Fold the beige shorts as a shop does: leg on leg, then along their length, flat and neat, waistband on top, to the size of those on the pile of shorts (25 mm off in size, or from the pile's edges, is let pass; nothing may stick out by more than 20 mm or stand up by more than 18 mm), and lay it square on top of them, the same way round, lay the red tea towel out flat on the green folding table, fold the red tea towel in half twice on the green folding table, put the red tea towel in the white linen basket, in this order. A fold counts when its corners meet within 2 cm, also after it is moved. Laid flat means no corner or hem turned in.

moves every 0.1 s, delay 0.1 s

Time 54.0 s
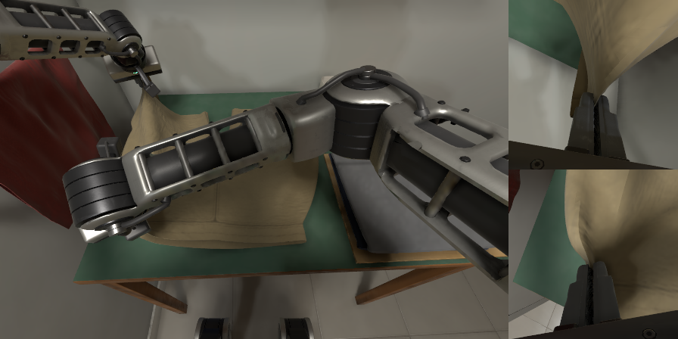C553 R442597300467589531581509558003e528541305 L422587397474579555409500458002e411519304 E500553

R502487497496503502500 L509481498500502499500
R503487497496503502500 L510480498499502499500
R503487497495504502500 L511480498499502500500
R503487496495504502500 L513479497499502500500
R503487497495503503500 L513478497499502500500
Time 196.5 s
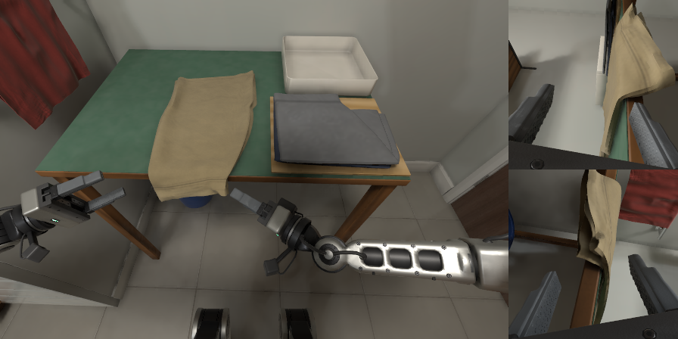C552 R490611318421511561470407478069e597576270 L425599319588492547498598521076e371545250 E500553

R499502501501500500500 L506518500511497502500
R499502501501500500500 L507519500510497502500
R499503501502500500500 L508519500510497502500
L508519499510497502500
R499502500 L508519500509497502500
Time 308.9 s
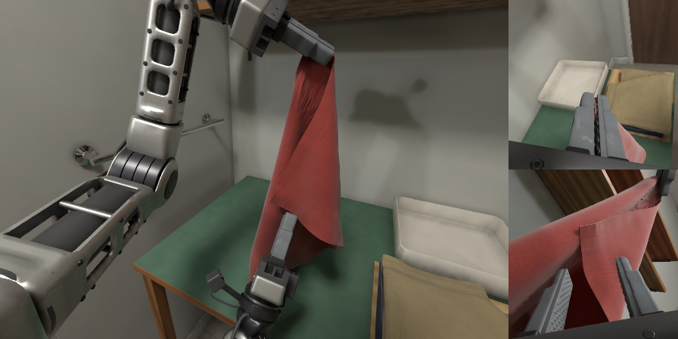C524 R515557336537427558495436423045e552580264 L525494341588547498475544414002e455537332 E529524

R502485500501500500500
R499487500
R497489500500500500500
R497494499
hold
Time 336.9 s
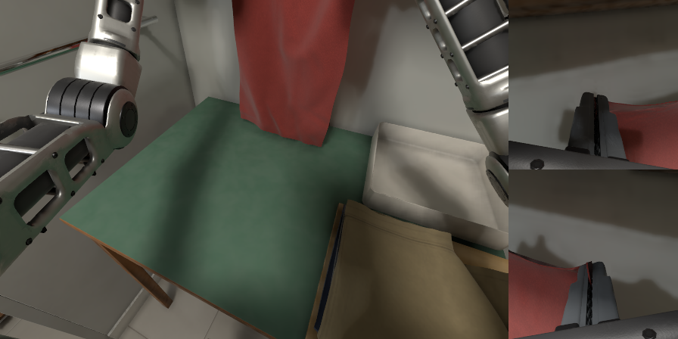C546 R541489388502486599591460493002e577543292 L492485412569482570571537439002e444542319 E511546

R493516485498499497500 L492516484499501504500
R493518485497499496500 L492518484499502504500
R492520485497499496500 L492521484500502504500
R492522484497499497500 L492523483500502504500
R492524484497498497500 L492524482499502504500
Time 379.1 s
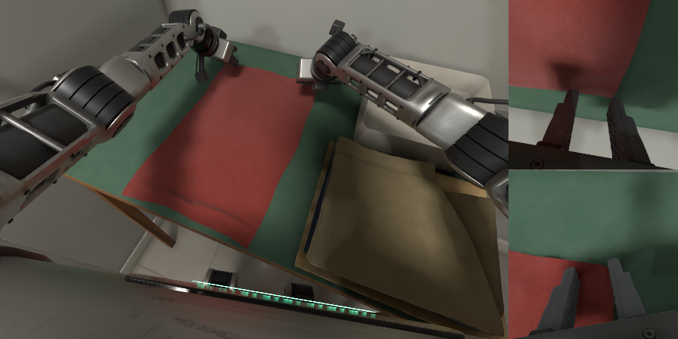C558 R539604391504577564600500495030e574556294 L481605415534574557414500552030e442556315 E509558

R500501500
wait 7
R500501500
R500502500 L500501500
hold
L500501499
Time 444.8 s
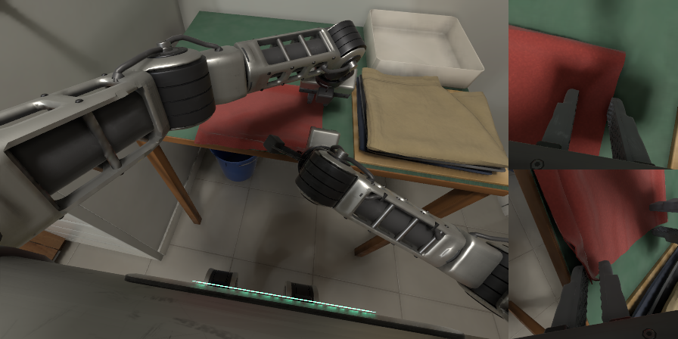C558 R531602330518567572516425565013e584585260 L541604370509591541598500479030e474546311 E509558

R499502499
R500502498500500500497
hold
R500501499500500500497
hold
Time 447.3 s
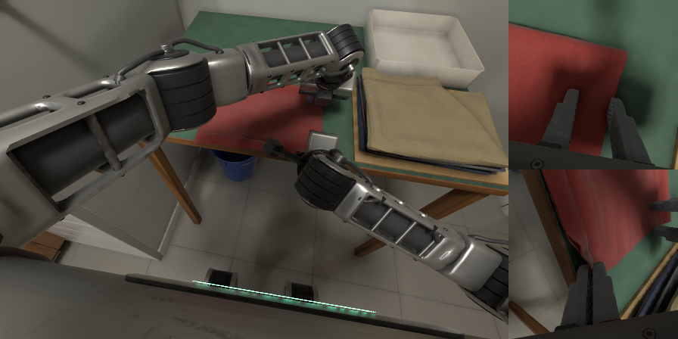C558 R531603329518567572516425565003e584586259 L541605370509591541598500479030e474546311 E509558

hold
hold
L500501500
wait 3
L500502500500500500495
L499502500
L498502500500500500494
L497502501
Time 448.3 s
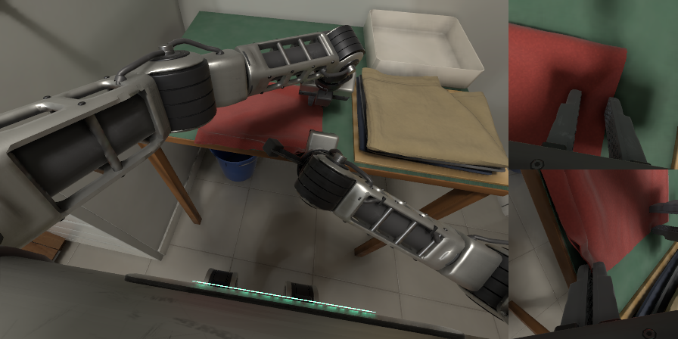C558 R531603329518567572516425565003e584586260 L541605370509590542598500479025e474547311 E509558

L496502501500500501495
L495502501
L495502502499499500495
L495502502
L496502502500500501500
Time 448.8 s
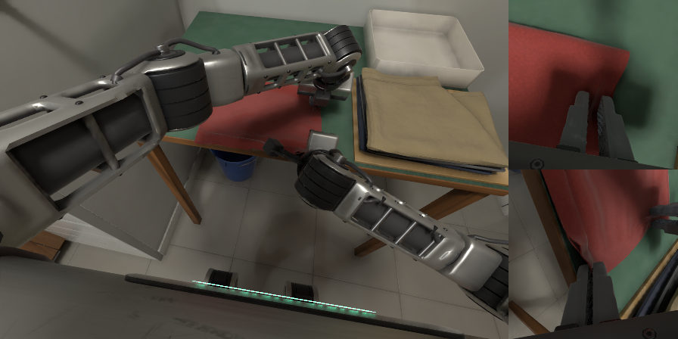C558 R531603329518567572516425565003e584586260 L540605371510591541598499479011e473547312 E509558

L497502501
hold
hold
hold
L497502501500499500497
L496502501500499500504
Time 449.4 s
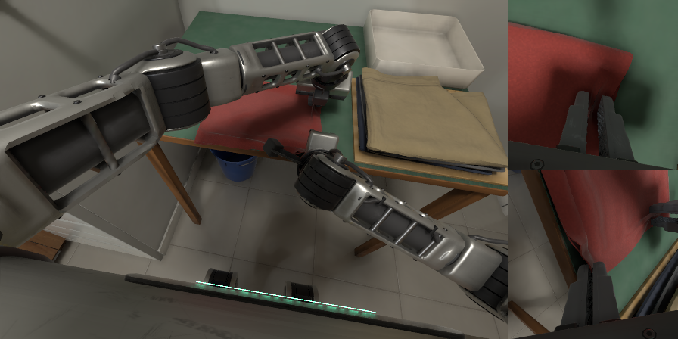C558 R531603329518567572516425565003e584586260 L539605371509591541598500479011e472547312 E509558

L495502501500500501505
hold
L497502501
L497502501500500500504
hold
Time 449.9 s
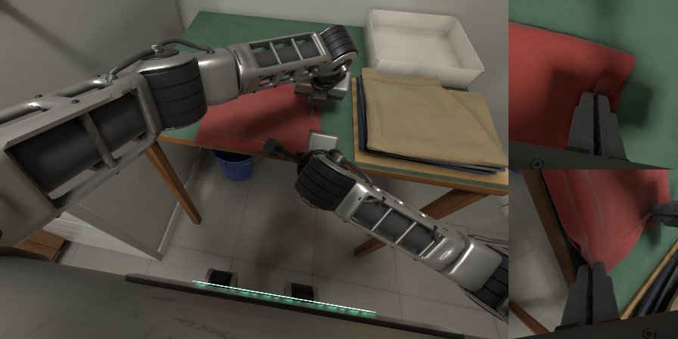C558 R531603329518567572516425565003e584586260 L538606371509590542598500479002e471547312 E509558

hold
L498502501
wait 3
R500499500501498497500 L498500501
R499497499502496494500 L497498500
R499495499503495491500 L498495500
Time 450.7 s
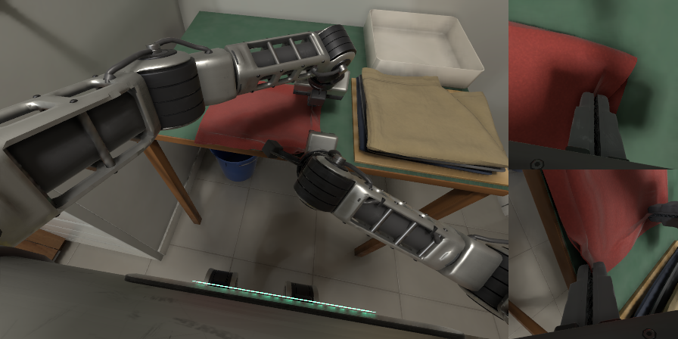C558 R531603329519565573513424564003e584586260 L537605371509590542598500479002e470547313 E509558

R498493499505493488500 L499493500
R498493500505492487500 L498492500
R497493500505492486500 L497492500
R496492500506492486500 L497492500e497500502
R496492500506491486500 L497492500
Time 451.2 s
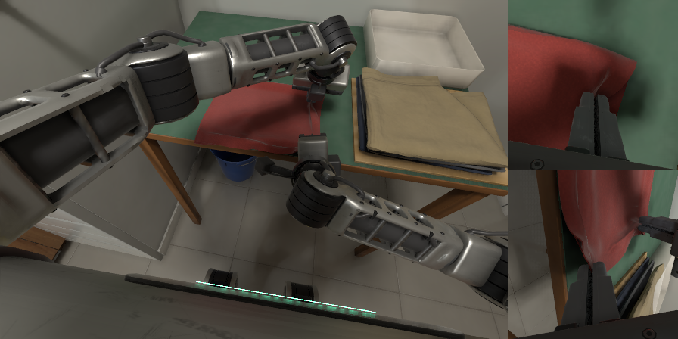C558 R530599329522554581486419557003e585584262 L536602371509590542598500479002e468546314 E509558

R497492500505491486500 L497493500
R496492500505492486500 L497492500
R495492500505492485500e501493510 L496492500
R495492500504493485500 L496492500
R496492500503494485500 L496493501
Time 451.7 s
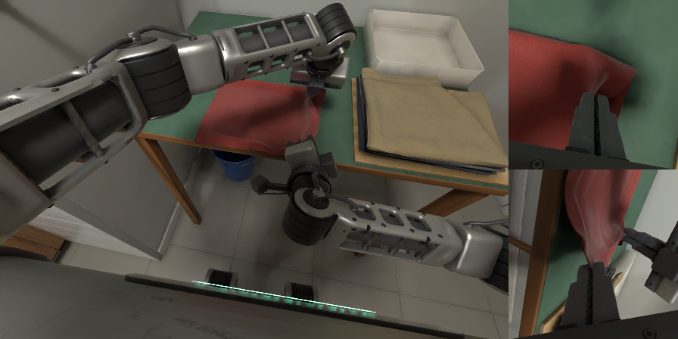C558 R528595329522539589456422545003e586581266 L534597371509590542598500479002e465545315 E509558

R495493500502495487500 L497493501
R497496500501498492500 L498496500
R499499501501500497500 L499499500
hold
R500500500
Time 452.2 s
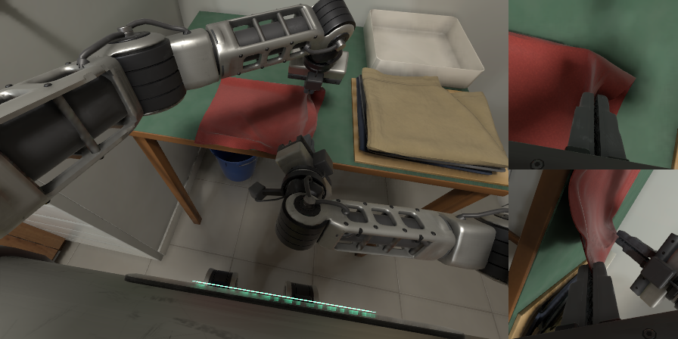C558 R526592329523533592442429540003e585579270 L533595371509590542598500479002e464544316 E509558

hold
R500500500500499499500
R498498500500498496500 L499498500
R496495500501497492500 L497496500
R494493500502496488500 L495494501
R494492501503496486500 L494493501
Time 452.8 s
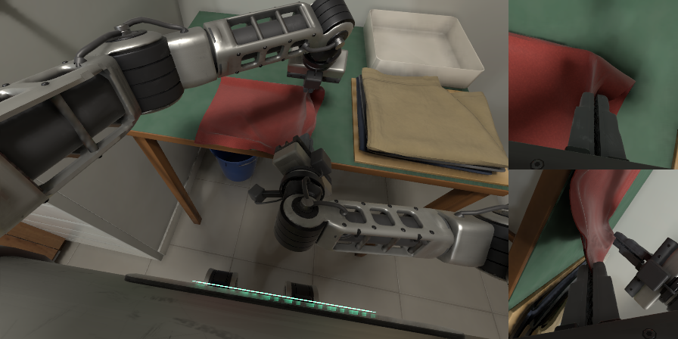C558 R525591329522530593435434537003e585578271 L532594371509590542598500479002e463544316 E509558

R493492501503495485500 L493492501
R492492501503495484500e494498506 L493492501
R490492501503495483500e493504500 L492493501
R489492502503494483500e493507495 L491493502
R490492502502494483500e495503500 L491492502499500499500
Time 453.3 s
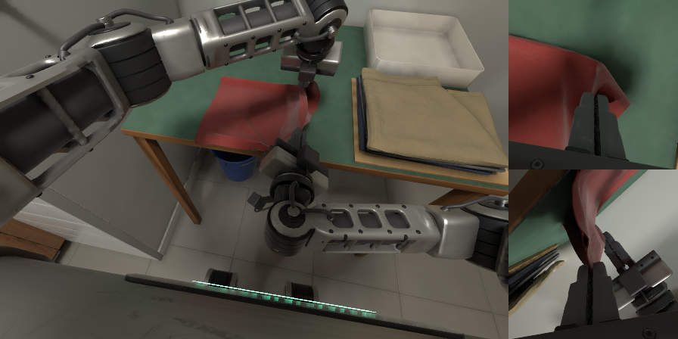C558 R520587329521519596415455527003e581578274 L528590372509590542598500479002e459542318 E509558

R489492502501495482500e493502502 L491492502499500497500
R487492502500496482500e490503502 L489493502499500494500
R486493502500496482500e489501504 L487493502498500492500
R485493502499496482500e488503503 L487493502498500491500
R484493503499496481500e486503504 L486493502498500491500
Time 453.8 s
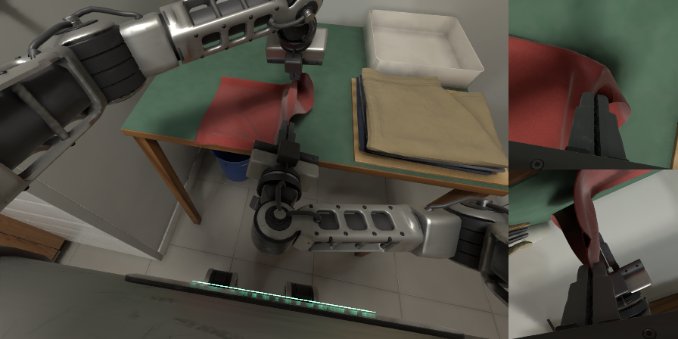C558 R514582331517511598403487519003e577579275 L522586373518590539597490479002e450542319 E509558

R482493503499496481500 L485493503498500492500
R482493503499496482500e485499507 L485493503498500492500
R482494503499497482500e484502502 L484494503498500491500
R482495503499497482500e484500505 L484495503498500491500
R481496504499496482500 L484497503498500491500
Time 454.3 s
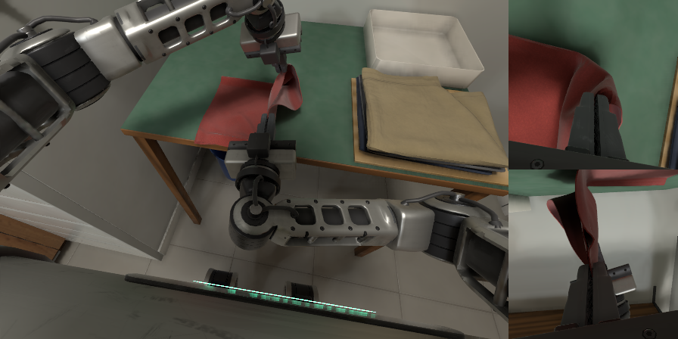C558 R504579332515508599403521513003e569580277 L514582374533587536594473480002e436545318 E509558

R482498504498496482500 L485498503498500491500
R482500503497496482500 L484499503498500491500
R483501503497496482500 L485501503498500490500
R484503503496496484500 L487502503498500490500
R487503502496497487500 L489503502498500492500
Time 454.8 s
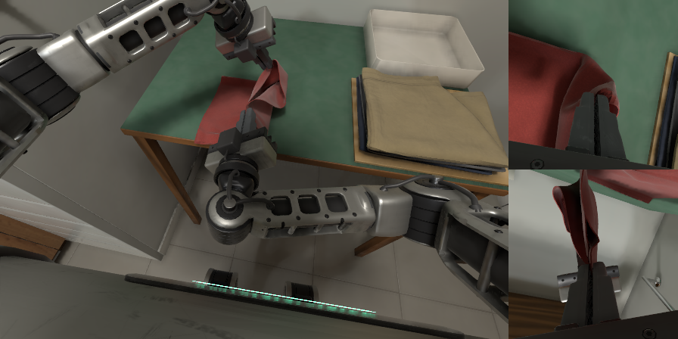C558 R494578334510508599415553504003e562577282 L506581376548582533588456481002e424548315 E509558

R489503501497498489500 L491503502499500493500
R492503501498498491500 L493503502499500494500
R495502501 L496501501
hold
hold
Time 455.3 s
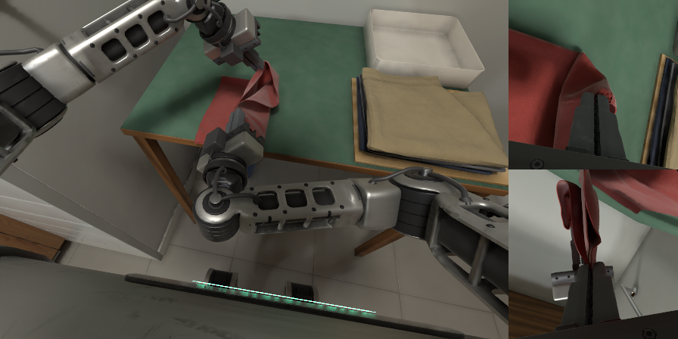C558 R490580335509511599424565499003e557575285 L502583377555577531583447482002e419552312 E509558

hold
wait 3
R496502501499499496500 L497502501500500498500
R493504501498498492500 L494503502500500495500
R489505502497498490500 L491505502499500493500
R487506502497497488500 L489506502498500493500
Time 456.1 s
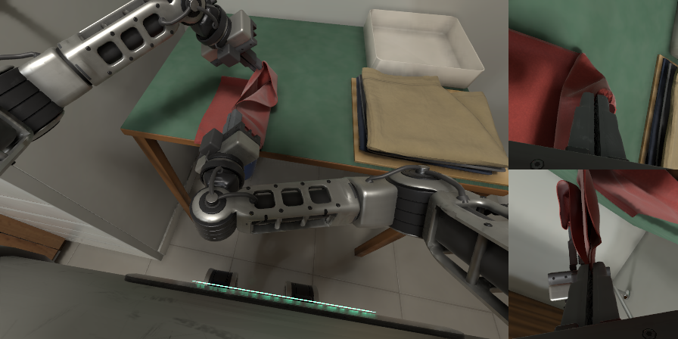C558 R488581336508512599429571497003e556574285 L500583377559575531581444482002e417553311 E509558

R486508502497497487500 L488506503498500492500
R485508502496496486500 L487506503498499491500
R484509502496496486500 L486507503499499492500
R484510503495496486500 L486508502499500494500
R484512503495495486500 L486510503
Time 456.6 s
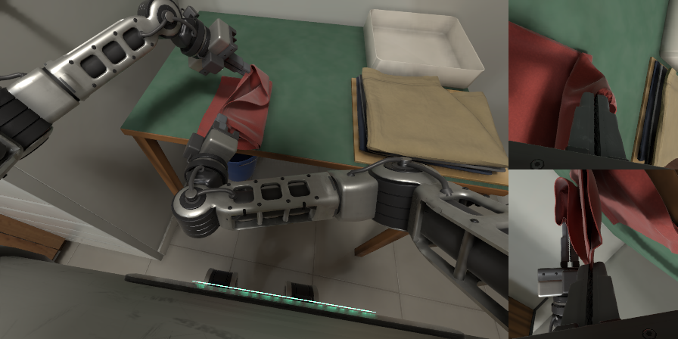C558 R480585337506517598450586488003e550572287 L493587378569566529572432485002e412557306 E509558

R484513503494495487500 L486511503
R484514502494496488500 L486511503
R485514502495496489500 L486512502500500499500
R488513502496496490500 L489512502
R490511501496496492500 L491510502
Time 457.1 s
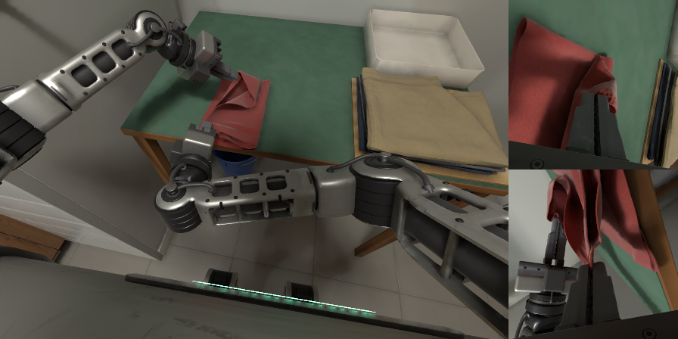C558 R472593339503526596472593476003e542570288 L486593380571565528570430485002e409559303 E509558

R492508500497497494500 L494508501
R494506500498498496500 L496506501
L498503501
hold
hold
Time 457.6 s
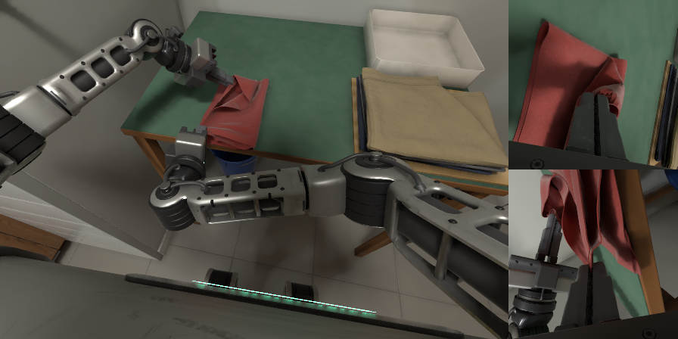C558 R469596339502530596481594471003e539569288 L483596380571565528570430485002e408561302 E509558

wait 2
R497502500499499499500 L498501501
R495504501499499498500 L496503501
R494506501499498496500 L494506501
R494508501498498495500 L494508501
R494509501498498495500 L495509501
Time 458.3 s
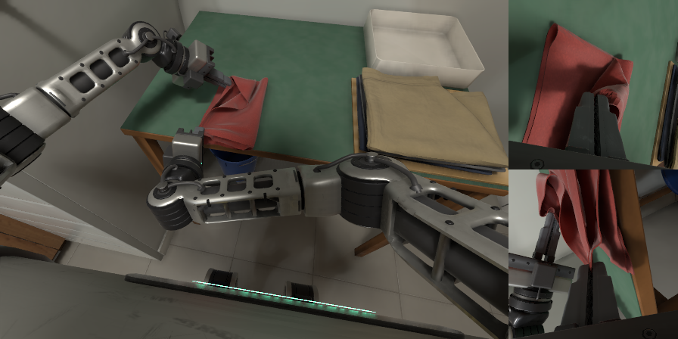C558 R467598340501531595485594470003e538569288 L481598381571565528570430485002e408561302 E509558

R494510500498498495500 L495509501
R495508500498498496500 L496507501
R496506500498498497500 L497505501
R498503500
hold
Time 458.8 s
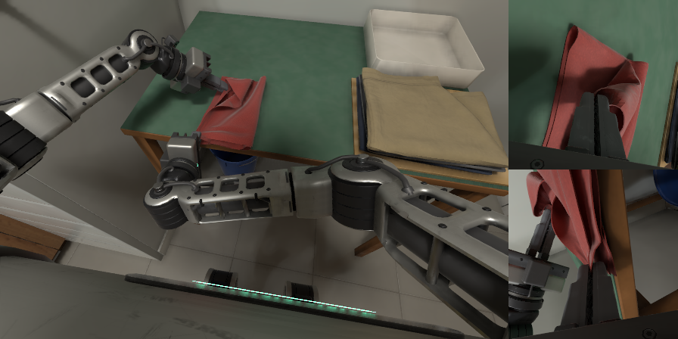C558 R464602340501534594493594466003e535569287 L479602381571565528570430485002e408562301 E509558

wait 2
L500500500500500500510
L500499500500500500507
L499497500
L497496499
L494494497
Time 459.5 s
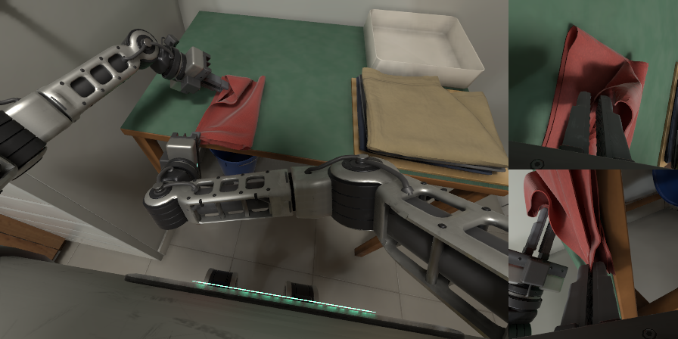C558 R464602340501534594493594466003e534569287 L479601381571565528570430485008e408562301 E509558

L492492494500500500504
L491490493
L490489492500500500510
L491490493
L493493494
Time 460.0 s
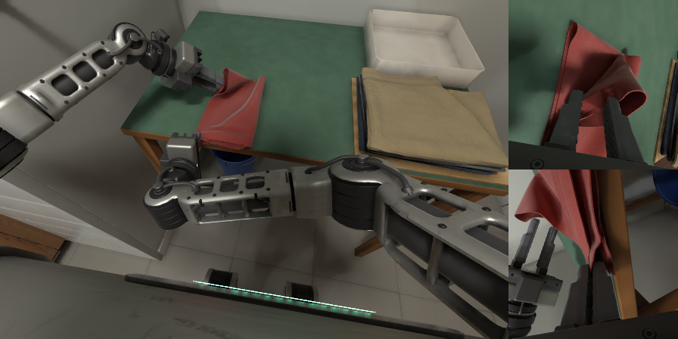C558 R464602340501534594493594466003e534569287 L475596378571565528570431485022e402560299 E509558

L497496497
L499499499
hold
L500500500
hold
R500500500500500500510
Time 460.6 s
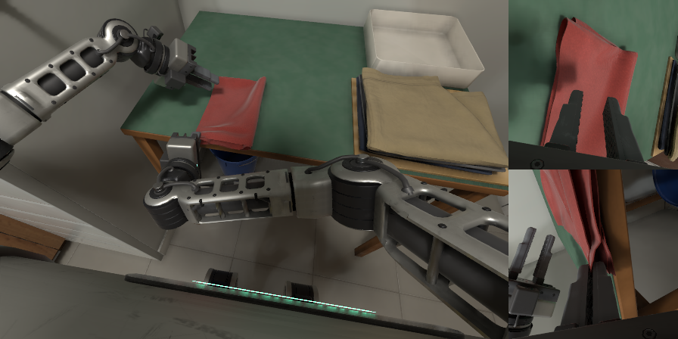C558 R464602340501534594493594466003e535569287 L473594376571565528570430485022e400559297 E509558

R500499501500500500506
R500498501500500500509
R500497500
R500497499500500500511
R500497497
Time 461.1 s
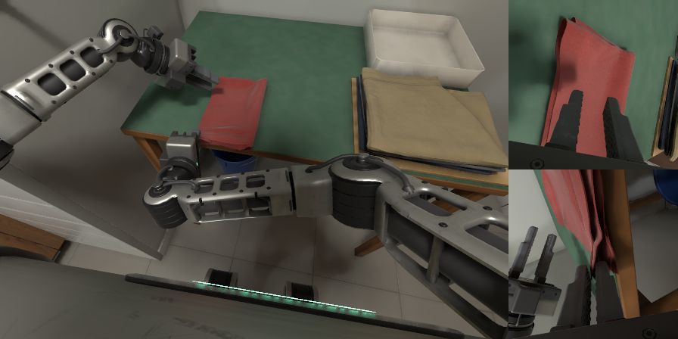C558 R464601340501534594493594466007e535569287 L473594376571565528570430485022e400559297 E509558

R500498495500500500515
R500498493
R500498492500500500504
R500499491
R500500491500500500504
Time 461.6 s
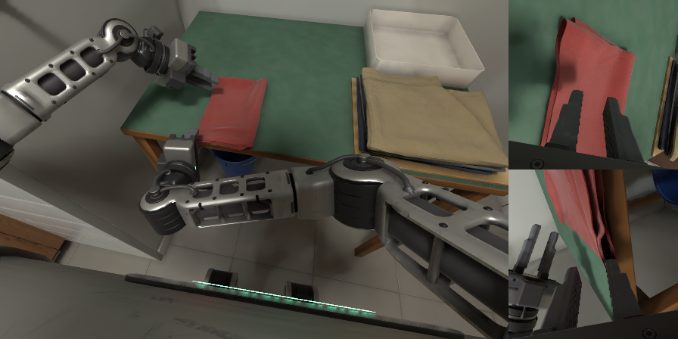C558 R464600337501534594493594466026e535569287 L473594376571565528570430485022e400559297 E509558

R500502491
R501504493
R501506495
R501507497
R502507499
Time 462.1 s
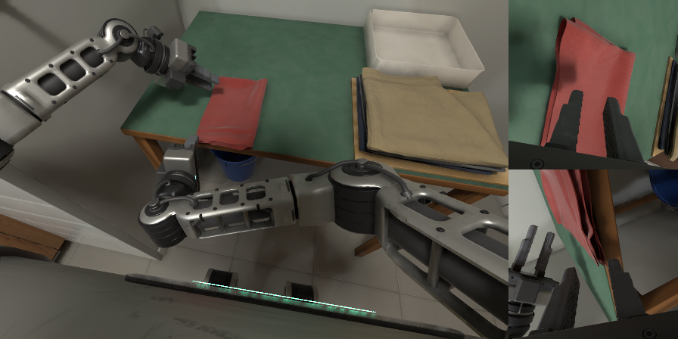C558 R464602333501534594493594466030e535570286 L473594376571565528570430485022e400559297 E509558

R502506500
R501504500
hold
hold
hold
L496501505502499504495
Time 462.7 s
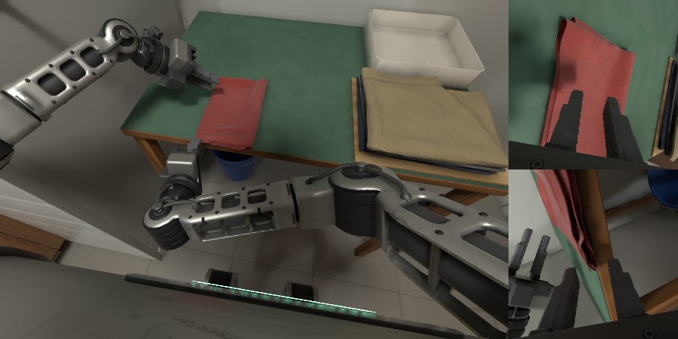C558 R465604333501534594493594466030e535571285 L473594376571565528570430485022e400559297 E509558

L491501510504499508500
L489501514505499511494
L489502516506498513500
L490503518507498515496
L492504519508498516500
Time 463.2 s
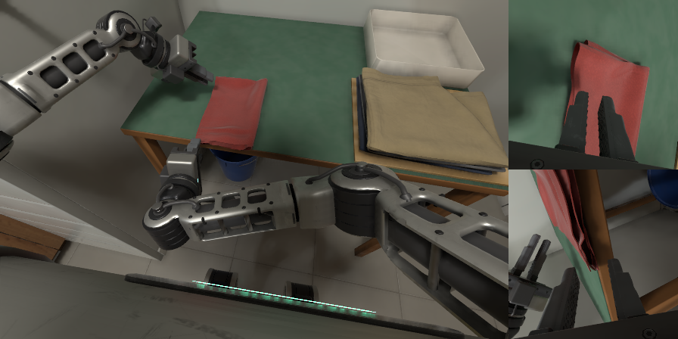C558 R465604333501534594493594466030e535571285 L469595382559573535580443481012e401556300 E509558

L495504520508497516497
L498505521508497516500
L500508521508498516500
L500512519507498514500
L500515514505498511500
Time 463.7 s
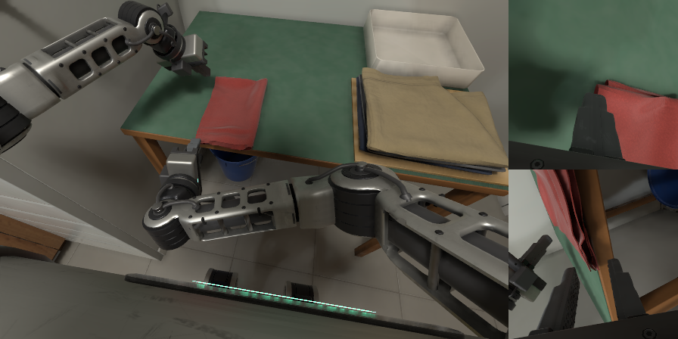C558 R465604333501534594493594466030e535571285 L466598393534581548594473479000e408553306 E509558

L501515509504499508500
L501509505
L500504501501500501500
hold
hold
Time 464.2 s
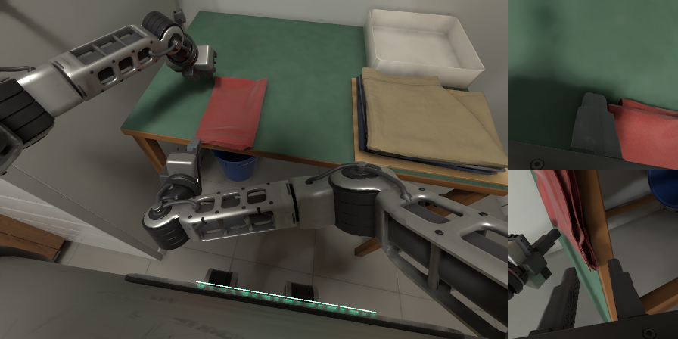C558 R465604333501534594493594466030e535571285 L467604398524581554597486479000e413554309 E509558

L501500499
L503501499
L504501499
L505501499
L506501498
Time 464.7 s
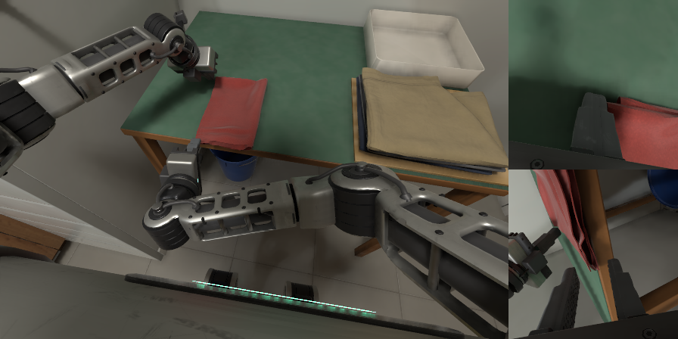C558 R465604333501534594493594466030e535571285 L467604397523581554597486479000e414555308 E509558

L507500498
L506500499
L505500499
L504500499
L504500499
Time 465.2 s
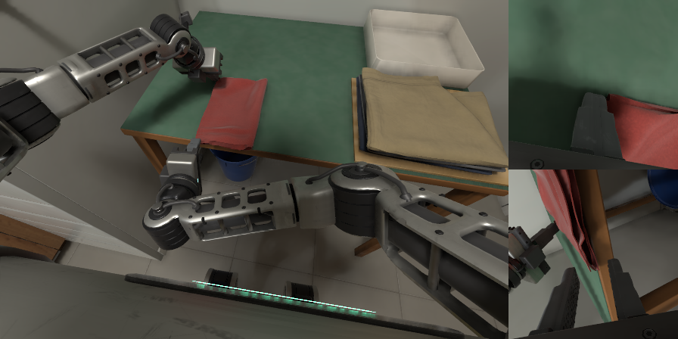C558 R465604333501534594493594466030e535571285 L471604396524581554597486479000e415555309 E509558

hold
L501500500
hold
hold
L494498501
L488495502
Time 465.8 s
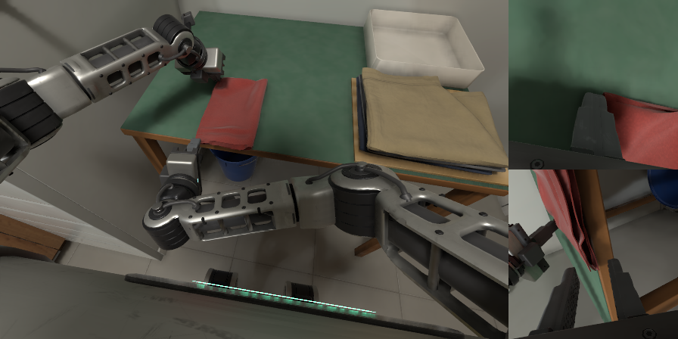C558 R465604333501534594493594466030e535571285 L472604396524581554597486479000e415555309 E509558

L489487500500500501500
L497480496499500502500
L510480492497500504500e504494504
L521485488496500506500
L527492486495500507500
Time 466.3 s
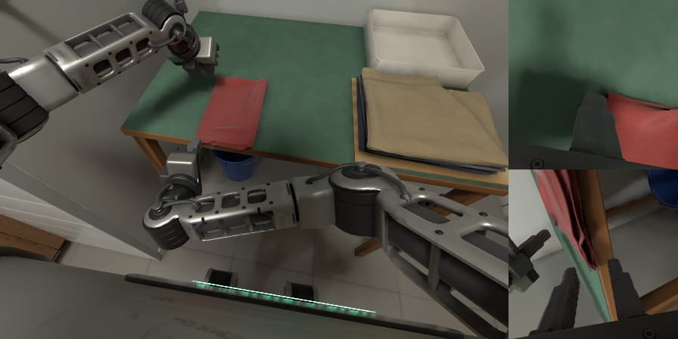C558 R465604333501534594493594466030e535571285 L470597395521583552597489479000e413552310 E509558

L528499485495501507500
L525503487496501507500
L520505489496500506500
L514509492
L509514494499500501500
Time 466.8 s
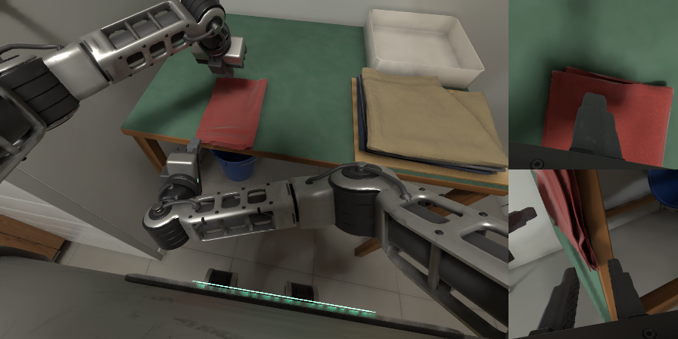C558 R465604333501534594493594466030e535571285 L483596388510589545598499479000e424550314 E509558

L504511497
hold
hold
hold
L500503501
L501507501
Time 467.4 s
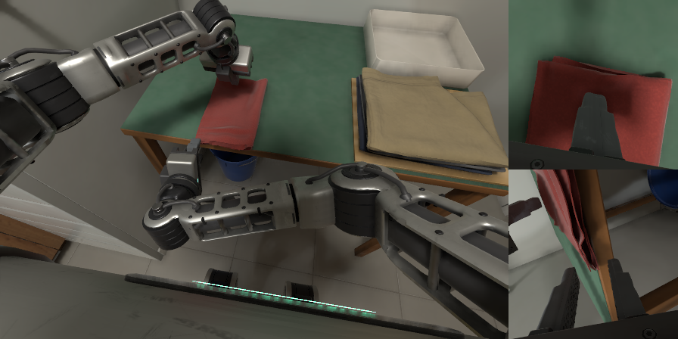C558 R465604333501534594493594466030e535571285 L486600386510589544598500479000e426552314 E509558

L502509502
L502508502
L500505501
L500502500
hold
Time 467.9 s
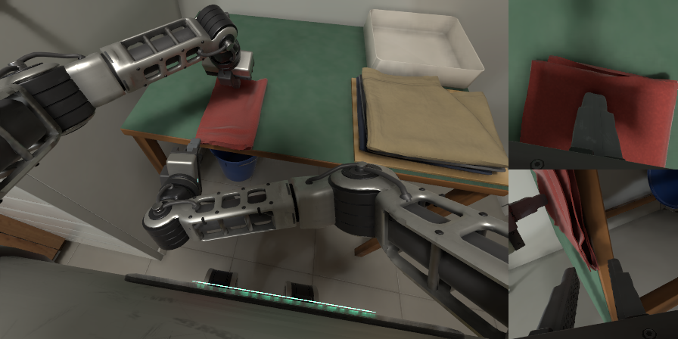C558 R465604333501534594493594466030e535571285 L486604387510589544598500479000e427553314 E509558

hold
L500501500
L500502500
L500502500
hold
hold
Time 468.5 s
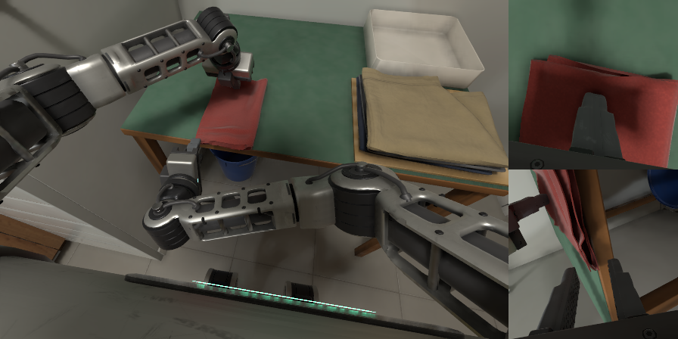C558 R465604333501534594493594466030e535571285 L486604387510589544598500479000e427553314 E509558

L500501500
hold
L500501500
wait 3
L500501500
hold
hold
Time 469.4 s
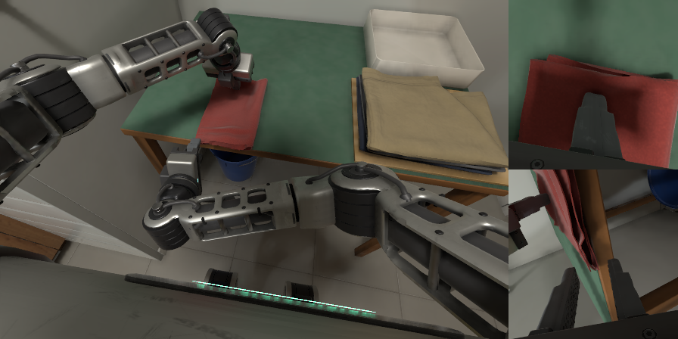C558 R465604333501534594493594466030e535571285 L486605387510589544598500479000e427553314 E509558

hold
hold
L500501500
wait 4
L500501500
hold
hold
L501501500
L503501499
L505501499
L506501499
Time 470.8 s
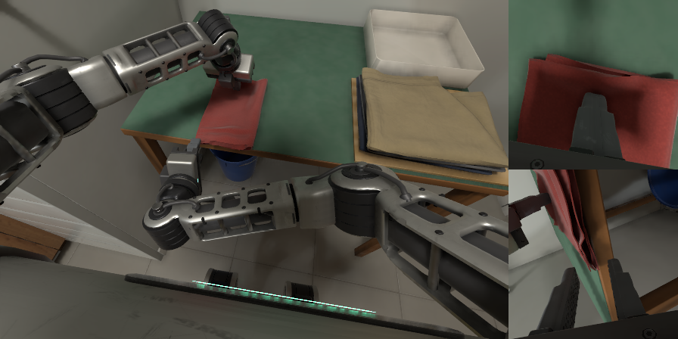C558 R465604333501534594493594466030e535571285 L487605387510589545598500479000e428554314 E509558

L506501499
L506501499
L505501499
L503501499
hold
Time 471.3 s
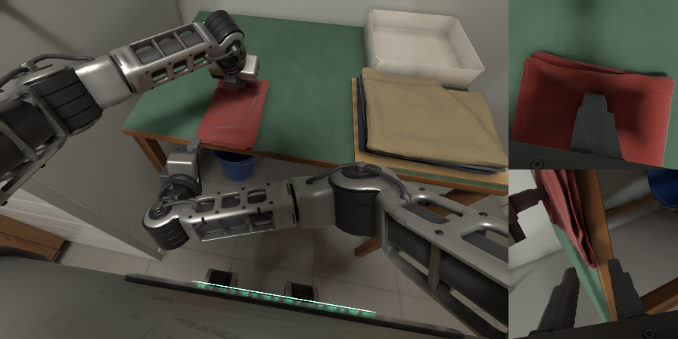C558 R465604333501534594493594466030e535571285 L489605386509589545598500479000e430554314 E509558

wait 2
L501501500
L501497500
L501488499
L496478500
L487472503
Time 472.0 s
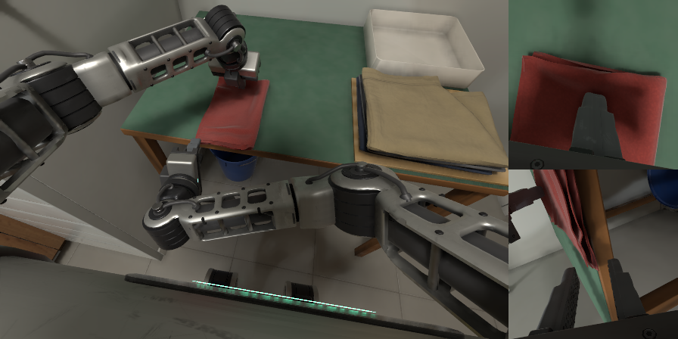C558 R465604333501534594493594466030e535571285 L490602386510589544598500479000e430553315 E509558

L479473506501500499500
L473478507501500497500e478495495
L468483509502500494500
L467489510503500492500
L469492511504499492500
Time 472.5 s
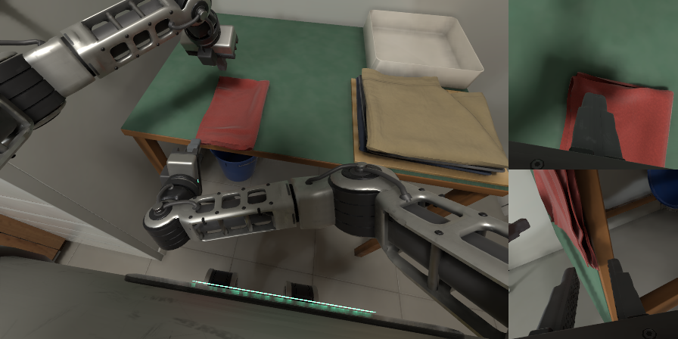C558 R465604333501534594493594466030e535571285 L476590390515587547598494479000e419549313 E509558

L473495510504499493500
L480497508503500495500
L490500504
L497500501
hold
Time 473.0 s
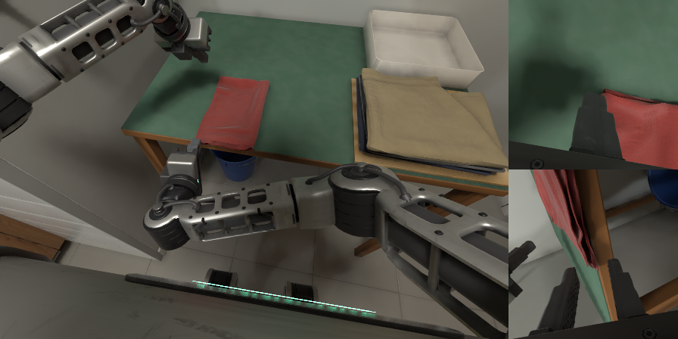C558 R465604333501534594493594466030e535571285 L466588393523583551597486479000e409549309 E509558

L500500500
hold
R500501501500501500500
R500501503500502499500
R501501504500502499500
R502502505500502499497
R502502506500503500497
